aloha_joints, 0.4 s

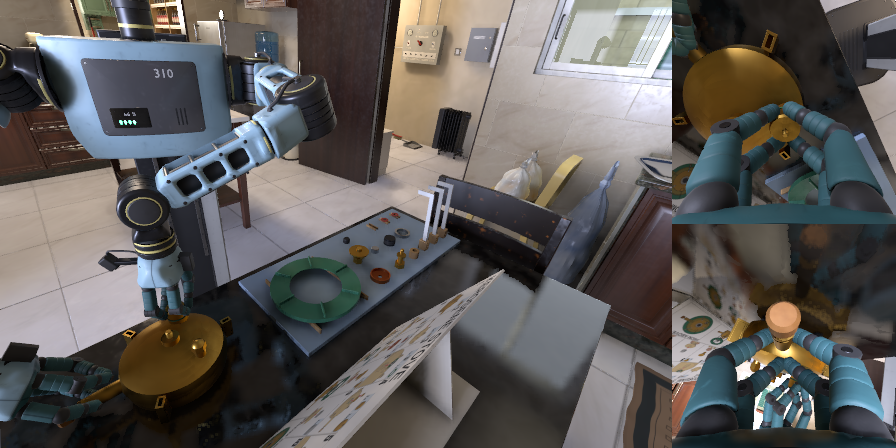R joints 45 42 -65 70 -63 62 -28, 495 -131 818, -5 78 -63, -88 -33 -34, 15, tips 19 -16 130, 19 14 130, -19 5 131, -19 -5 131. L joints 90 11 -112 94 -93 68 -113, 407 -11 863, 0 0 -100, -96 28 0, 2, tips 22 6 129, 19 -12 131, -19 -6 129, -19 11 130. Torso joints 725. Base. Camera 892 78 1302, -78 37 -51, 40 92 5
[1.564, 0.199, -1.959, 1.648, -1.615, 1.186, -1.966, 0.02, 0.022, 0.006, 0.129, 0.019, -0.012, 0.131, -0.019, -0.006, 0.129, -0.019, 0.011, 0.130, 0.784, 0.731, -1.141, 1.215, -1.102, 1.089, -0.483, 0.13, 0.019, -0.016, 0.130, 0.019, 0.014, 0.130, -0.019, 0.005, 0.131, -0.019, -0.005, 0.131, 0.725, 0.000, 0.000, 0.000]

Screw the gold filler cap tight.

[1.563, 0.201, -1.957, 1.650, -1.614, 1.188, -1.884, 0.00, 0.019, 0.008, 0.129, 0.019, -0.007, 0.127, -0.019, -0.007, 0.128, -0.019, 0.007, 0.127, 0.785, 0.730, -1.141, 1.214, -1.102, 1.089, -0.483, 0.00, 0.019, -0.004, 0.126, 0.021, -0.008, 0.119, -0.019, -0.017, 0.119, -0.019, 0.017, 0.119, 0.725, 0.000, 0.000, 0.000]
